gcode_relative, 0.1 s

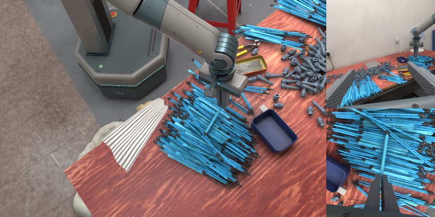R 568 -688 78, 9 -1 -100, -87 49 -9, 4. L 616 101 307, 39 -92 -7, -92 -39 0, 128. Camera 500 -1141 913, -13 45 -88, 99 10 -9

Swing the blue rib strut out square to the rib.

T1 G91 G1 X-1.2 Y1.2 Z1.6 A-0.1 B-0.6 C0.7 S5.9
T2 G91 G1 X0.6 Y0.0 Z-0.3
